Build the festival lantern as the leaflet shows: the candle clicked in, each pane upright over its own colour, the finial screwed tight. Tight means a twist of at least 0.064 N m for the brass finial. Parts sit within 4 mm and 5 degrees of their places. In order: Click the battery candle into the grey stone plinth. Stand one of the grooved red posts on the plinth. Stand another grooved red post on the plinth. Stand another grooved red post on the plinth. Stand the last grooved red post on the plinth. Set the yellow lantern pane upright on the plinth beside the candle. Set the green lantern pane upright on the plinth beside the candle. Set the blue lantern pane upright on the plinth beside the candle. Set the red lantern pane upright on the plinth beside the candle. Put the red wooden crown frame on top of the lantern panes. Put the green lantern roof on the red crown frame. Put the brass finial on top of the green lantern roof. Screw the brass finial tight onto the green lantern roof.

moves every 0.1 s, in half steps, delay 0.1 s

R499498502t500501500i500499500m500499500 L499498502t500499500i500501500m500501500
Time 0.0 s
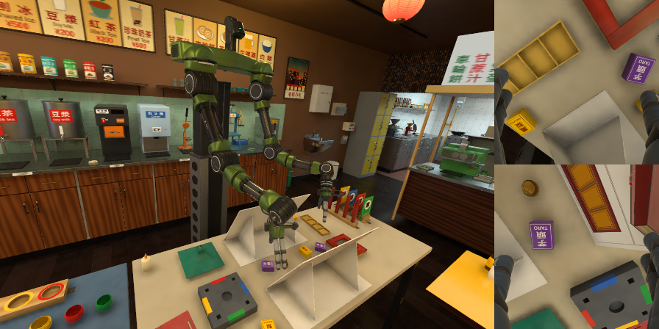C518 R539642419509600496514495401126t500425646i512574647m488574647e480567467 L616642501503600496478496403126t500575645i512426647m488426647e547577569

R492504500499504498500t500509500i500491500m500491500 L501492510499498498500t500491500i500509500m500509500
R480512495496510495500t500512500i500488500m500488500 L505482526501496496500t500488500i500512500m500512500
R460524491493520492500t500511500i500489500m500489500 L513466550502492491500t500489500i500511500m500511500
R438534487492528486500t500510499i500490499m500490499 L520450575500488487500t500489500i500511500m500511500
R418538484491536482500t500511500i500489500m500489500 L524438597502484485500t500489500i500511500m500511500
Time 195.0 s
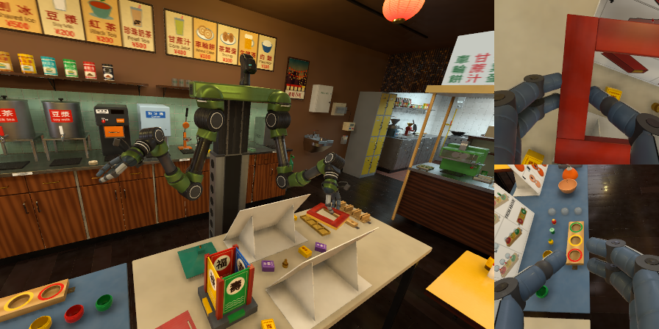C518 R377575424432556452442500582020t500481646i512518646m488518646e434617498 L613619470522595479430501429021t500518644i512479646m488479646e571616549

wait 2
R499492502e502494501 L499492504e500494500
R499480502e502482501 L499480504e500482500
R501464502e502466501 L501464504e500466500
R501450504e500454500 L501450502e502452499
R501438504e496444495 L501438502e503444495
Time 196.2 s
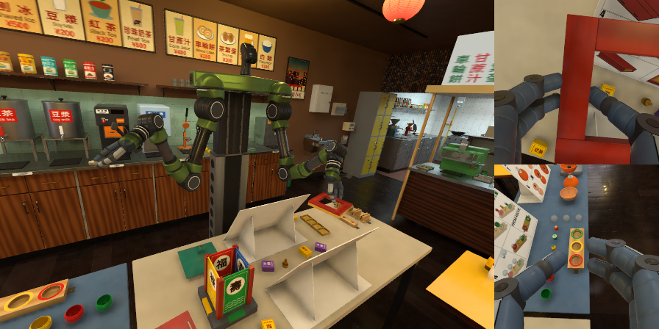C518 R377559424432556452442500582020t500481646i512518646m488518646e433603497 L613603470522595480429501429021t500518644i512479646m488479646e571602548

R501444504e502446501 L499444504e500444500
R501444504e502446501 L499444504e500446500
R501444504e502446499 L501444502e500446500
R501444502e502446499 L501444502e502446499
R501446502e502446501 L501446502e500446500
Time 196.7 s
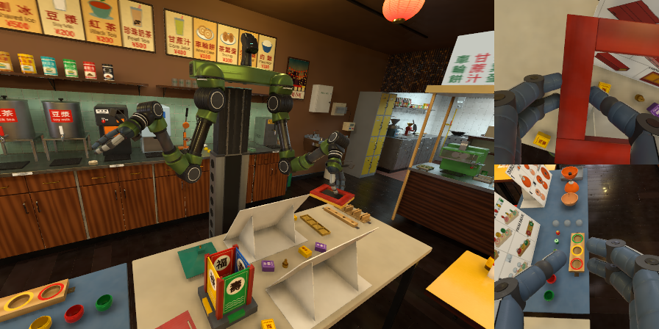C518 R377548424432556452442500582020t500481646i512518646m488518646e433591497 L613592470522595480429501429021t500518644i512479646m488479646e571591549

R499444502e502446499 L501444502e500446500
R499446504e503448503 L501446504e498446501
R499454504e509450510 L501454504e497448505
R501470504e512464511 L499470504e495462506
hold
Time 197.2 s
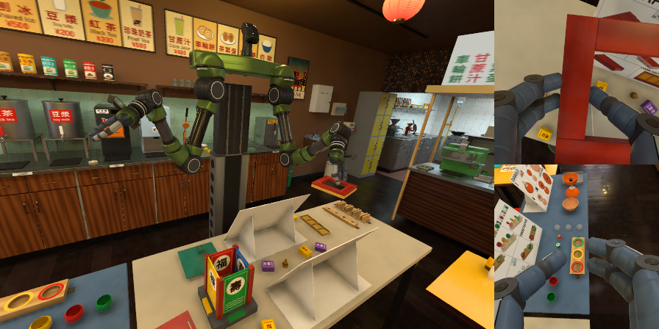C518 R377537424432556452442500582020t500481646i512518646m488518646e433580498 L613581470523595480429501429021t500518644i512479646m488479646e571579549

hold
L501496502t500474488
hold
hold
R499496504
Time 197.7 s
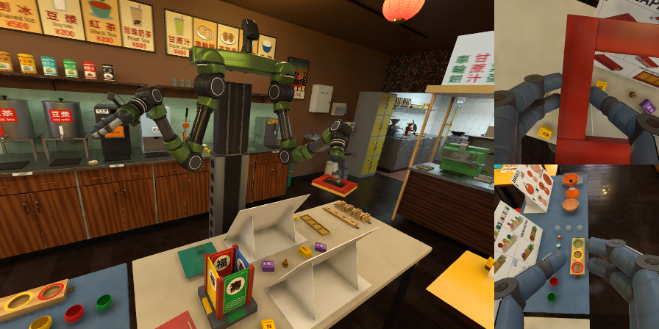C518 R377536424432556452442500582020t500481646i512518646m488518646e434577499 L613580470522595480429501429022t500518644i512480646m488480646e571577549

hold
B500500493
B500500480
B499501465
B499501452
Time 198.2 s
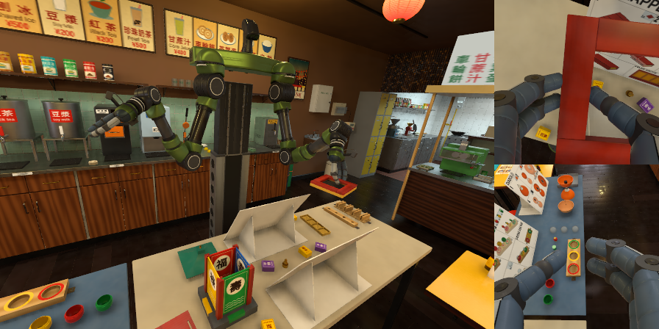C518 R372535428431556455445500584020t500481646i512518646m488518646e432577500 L610580465522595479427501432022t500518645i512480646m488480646e570577547

B499501441
B499501433
B499502428
B499502426
B499501428
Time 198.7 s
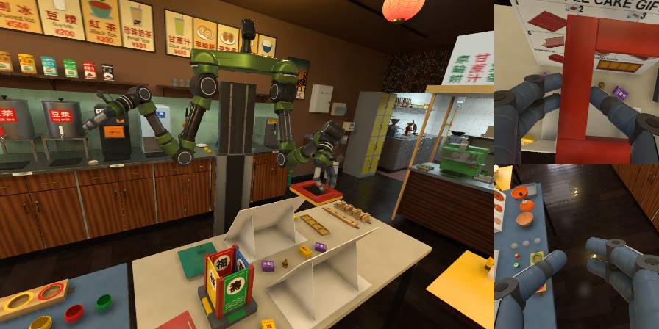C518 R343535461422556472466500594020t500481646i512518646m488518646e420577516 L583579442516595474413502451022t500518645i512480646m488480646e565577532

B499501434
B499501443
B499501454
B500500468
B500500483
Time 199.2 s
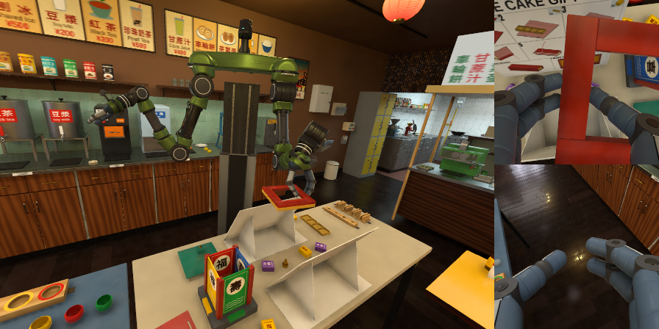C518 R325536496418556489487500599020t500481646i512518646m488518646e411577534 L555579426511595472405502470022t500518645i512480646m488480646e556577517

hold
hold
hold
hold
hold
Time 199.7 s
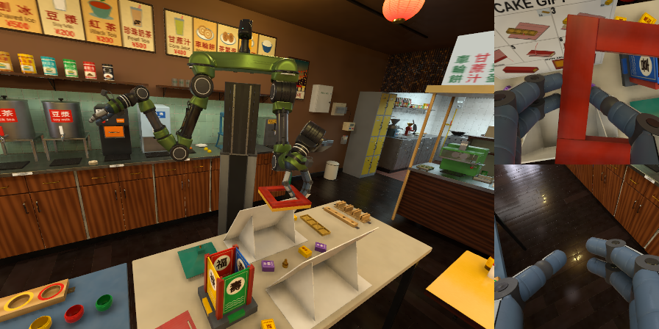C518 R324535498418556491489500599020t500481646i512518646m488518646e410577537 L553579425510595471404501472022t500518645i512480646m488480646e554577515

hold
L486510494500498500500
L468522482500496500500
L440542468500492500500
L418554455500488500500
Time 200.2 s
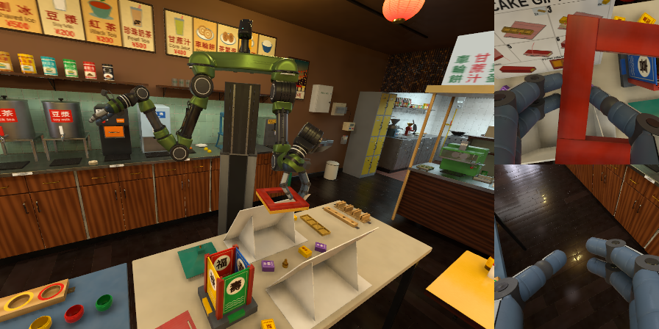C518 R324535498418556491489500599020t500481646i512518646m488518646e410577536 L550582423510595472404502471022t500518645i512480646m488480646e553577515

L401566448500486500500
L394572444498484501500
L392574444498484501500
L392576444498484501500
L392576444498484501500m500525488
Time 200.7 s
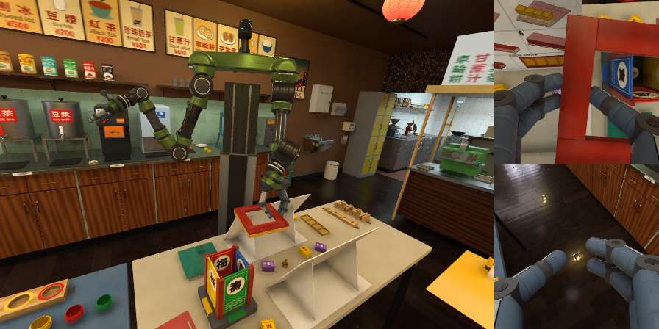C518 R324535498418556491489500599020t500481646i512518646m488518646e410577536 L530596412514596474408503461022t500518645i512480646m488480646e547576513

L394578446498484501500
L404574451498484501500
L417570460498486501500
L440562472498488501500
L461556482
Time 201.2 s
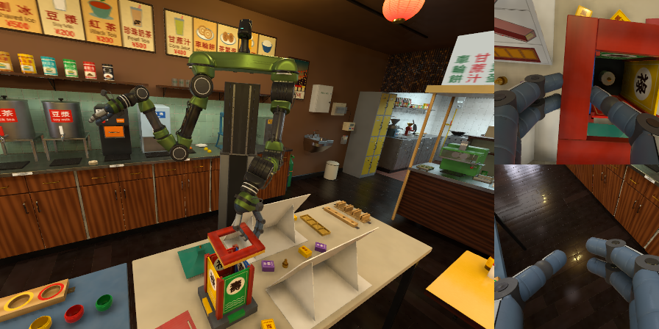C518 R324535498418556491489500599020t500481646i512518646m488518646e410577536 L510612401518595476413504451021t500519645i512480646m488480645e538572506

L481556493
L495552497497498503500
L500536500
hold
L501504502
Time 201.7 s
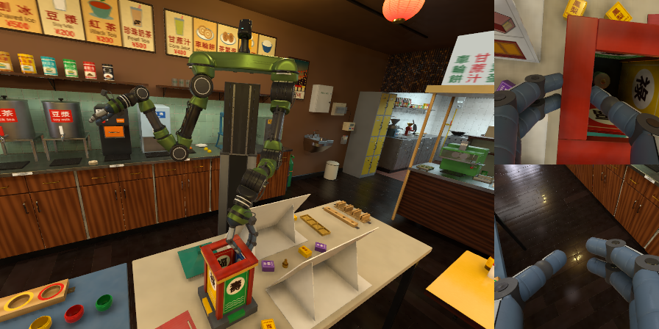C518 R324535498418556491489500599020t500481646i512518646m488518646e410577537 L506623399518595476415503448021t500519645i512480646m488480645e536571505

hold
hold
L503498503500500500500
L505500503498502501500
L507502504492502502500
L506506505490504503500
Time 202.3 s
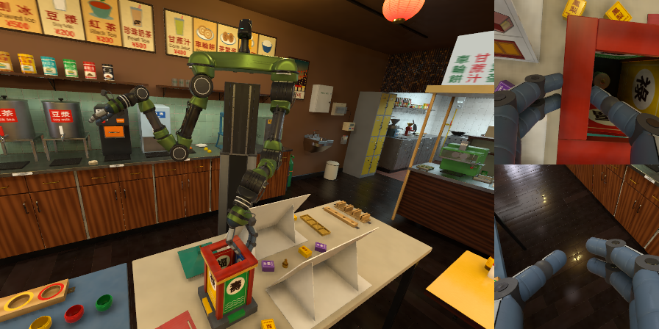C518 R324535498418556491489500599020t500481646i512518646m488518646e410577537 L506623399518595475414502448021t500519645i512480646m488480645e536571505

L506508505
L503508503
L502510501
L502514501
L502518501
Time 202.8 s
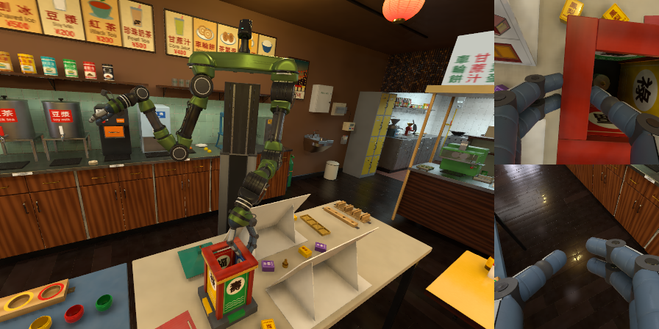C518 R324535498418556491489500599020t500481646i512518646m488518646e410577536 L507625399516594471414500450021t500519645i512480646m488480645e537573507

L503518503
L501514504
hold
L501502502
hold
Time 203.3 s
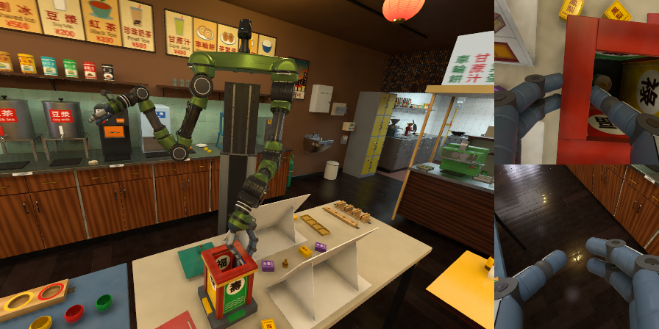C518 R324535498418556491489500599020t500481646i512518646m488518646e410577536 L507629399516594471414499450021t500519645i512480646m488480645e537573507

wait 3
Lt500479491i500518493m500518492
L503500503500498500500t500493498i500506498m500506498
Lt500501500i500499500m500499500
Lt500502500i500498500m500498500
Lt500503500i500497500m500497500
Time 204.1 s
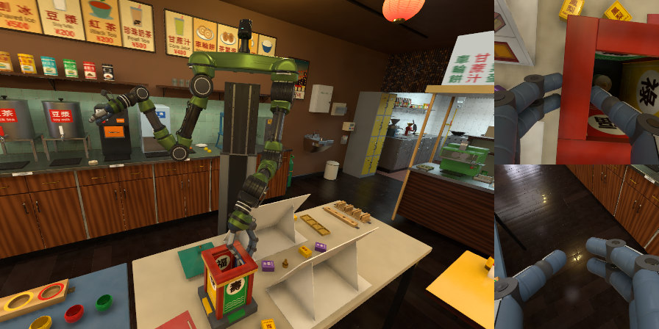C518 R324535498418556491489500599020t500481646i512518646m488518646e410577536 L507629399516594471414499449024t500520645i512479646m488479645e537573507

L502498501t500504500i500496500m500497500
L502480501t500509500i500493500m500493501
L502458501t500507500m500495501
L499434504
L496424507t500504500i500496500m500496500
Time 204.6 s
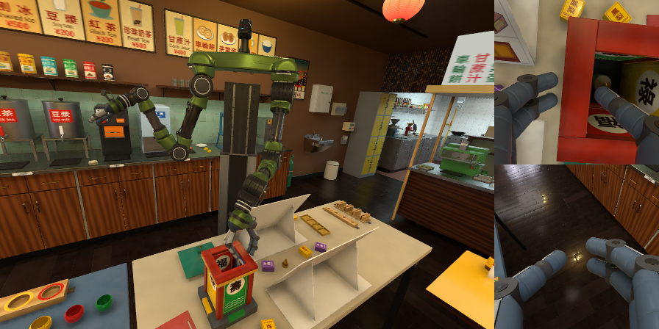C518 R324535498418556491489500599020t500481646i512518646m488518646e410577536 L507626399516594471414499449039t500529645i512472646m488473646e537573507

L486438517t500505500i500496500m500495500
L472460527499498498500
L449484546499498496500
L427496565498498494500
L411512580498498494500
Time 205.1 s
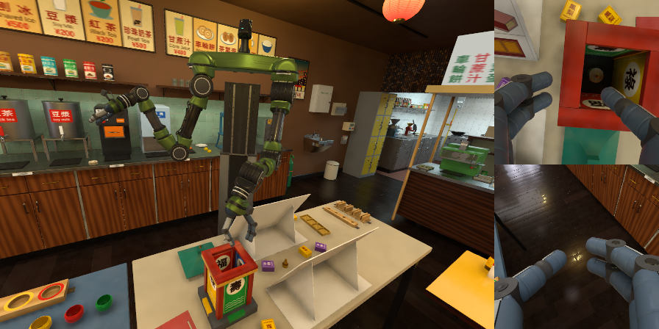C518 R324535498418556491489500599020t500481646i512518646m488518646e410577536 L502616403517594471414500448049t500534645i512468646m488468646e536573509

L403524587
L401544588
L402556585
L407570582
L411576578501502502500
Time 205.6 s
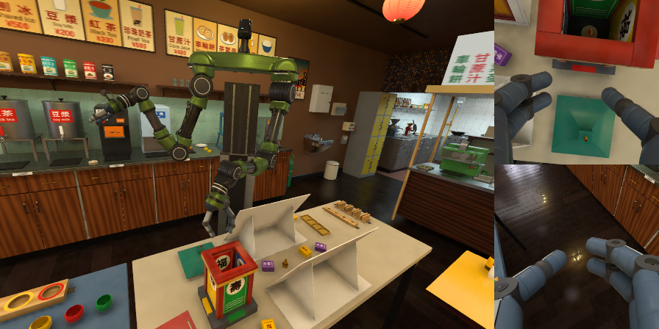C518 R324535499418556491489500599020t500481646i512518646m488518646e410577536 L482622419520593470415502448050t500534645i512468646m488467646e531576519

L415582579503502503500
L421584579504504505500
L433582576504504505500
L445576568504504507500
L463566551504504505500
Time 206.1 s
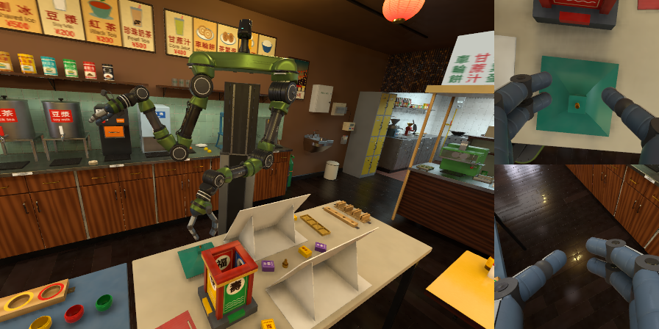C518 R324535498418556491489500599020t500481646i512518646m488518646e410577536 L464639435518594472414501449050t500534645i512467646m488467646e527577524

L480554531
L492534515
hold
hold
hold
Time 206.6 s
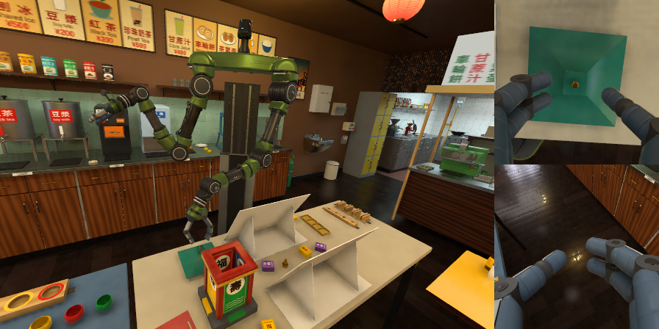C518 R324535498418556491489500599020t500481646i512518646m488518646e410577536 L459649441516595473413501450050t500534645i512467646m488467646e526577525

hold
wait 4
L504512501
L506528500501500502500
L506546498
L505556496t500496500i500504500m500504500
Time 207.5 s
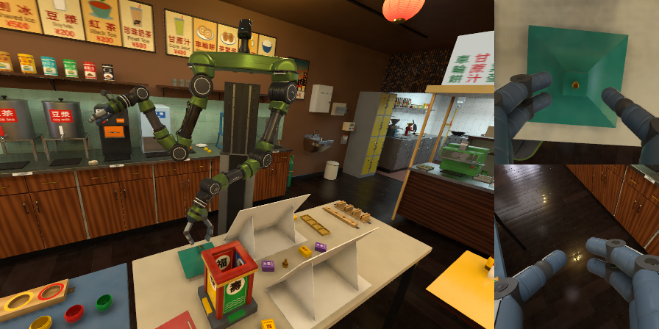C518 R324535498418556491489500599020t500481646i512518646m488518646e410577536 L459651441516595473413500450050t500534645i512467646m488467646e526576524

L503554497i500505500m500505500
L504544499t500495500
L502528501t500496500i500505500m500505500
Lt500496500i500505500m500505500
Lt500496500m500505500
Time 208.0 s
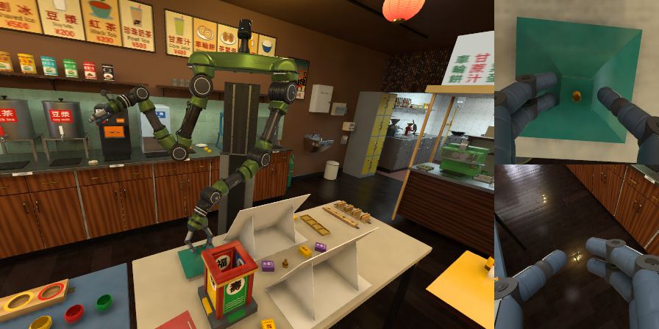C518 R324535498418556491489500599020t500481646i512518646m488518646e410577536 L460661441515595474413500450040t500529645i512472646m488472646e523575521

Lt500496500i500504500m500505500
Lt500496500i500504500m500504500
L502498501t500496500i500505500m500499500
Lt500499500i500499500m500499500
Lt500490497i500508498m500509498
Lt500478491i500517494m500519494
